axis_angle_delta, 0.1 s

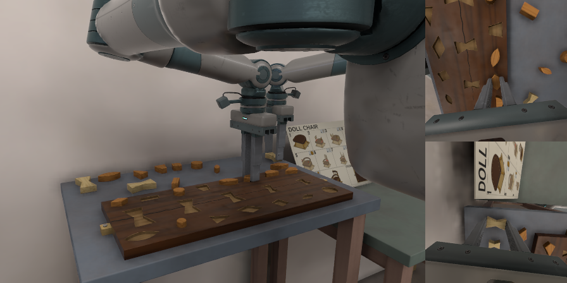R 708 -232 24, 0 0 -100, -100 5 0, 53. L 542 -34 34, 0 -1 -100, 99 12 0, 21. Base. Camera -144 419 318, 87 -43 -23, -44 -90 0

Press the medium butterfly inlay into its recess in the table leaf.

right position: 0.2 -0.1 2.8; rotation: 0.29 0.95 0.12 0.1; gripper: 4.1
left position: 0.0 0.1 -0.9; rotation: 0.85 0.52 0.12 0.2; gripper: 0.9
base: 0.0 0.0 0.0
